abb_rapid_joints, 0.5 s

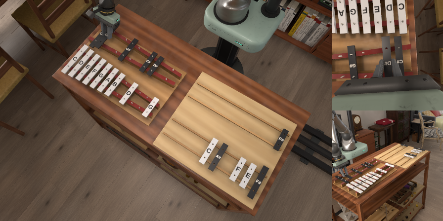R joints 64 37 25 98 -1 33 -46, 489 -384 934, 34 1 -94, 3 -100 0, 22. Torso joints 522. Base. Camera 904 278 1942, -26 -21 -94, -59 81 -2
MoveAbsJ [64.4,37.3,25.2,98.2,-1.4,33.4,-46.1], vmax, fine, tool0;
g_MoveTo 22.0;
Set_torso [521.6];
Set_base [0.0,0.0,0.0];

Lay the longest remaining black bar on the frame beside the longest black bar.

MoveAbsJ [64.9,38.3,25.5,98.5,-1.4,32.9,-47.0], vmax, fine, tool0;
g_MoveTo 13.0;
Set_base [0.0,-0.1,0.0];
